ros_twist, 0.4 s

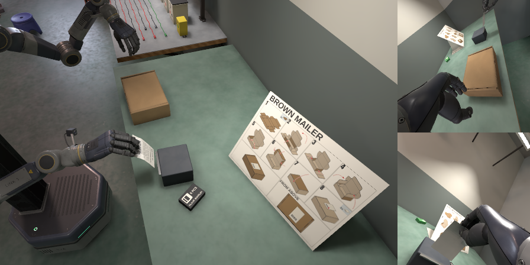R 580 -271 192, 84 7 -53, 53 4 85, 0, tips 16 47 122, 21 55 126, 3 54 126, -12 44 119, -27 48 108. L 540 302 168, 6 -6 -100, -67 74 -9, 39, tips 15 -20 124, 21 -74 126, 4 -74 125, -13 -75 122, -27 -77 109. Base. Camera 710 -784 838, 9 63 -77, 99 -15 0

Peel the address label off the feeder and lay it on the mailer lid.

right_twist: {linear: {x: 0.003, y: 0.162, z: 0.031}, angular: {x: -0.01, y: -0.04, z: 0.04}}
right_gripper: {position: 0.000}
right_thumb: {thumb_x: -0.005, thumb_y: -0.003, thumb_z: 0.002}
right_index: {index_x: 0.000, index_y: 0.000, index_z: 0.000}
right_middle: {middle_x: 0.001, middle_y: -0.001, middle_z: -0.003}
right_ring: {ring_x: 0.000, ring_y: 0.000, ring_z: 0.000}
right_little: {little_x: 0.000, little_y: 0.000, little_z: 0.000}
left_twist: {linear: {x: 0.000, y: 0.000, z: 0.000}, angular: {x: 0.00, y: 0.00, z: 0.00}}
left_gripper: {position: 0.039}
left_thumb: {thumb_x: 0.000, thumb_y: 0.000, thumb_z: 0.000}
left_index: {index_x: 0.000, index_y: 0.000, index_z: 0.000}
left_middle: {middle_x: 0.000, middle_y: 0.000, middle_z: 0.000}
left_ring: {ring_x: 0.000, ring_y: 0.000, ring_z: 0.000}
left_little: {little_x: 0.000, little_y: 0.000, little_z: 0.000}
cmd_vel: {linear: {x: 0.000, y: 0.000}, angular: {z: 0.000}}
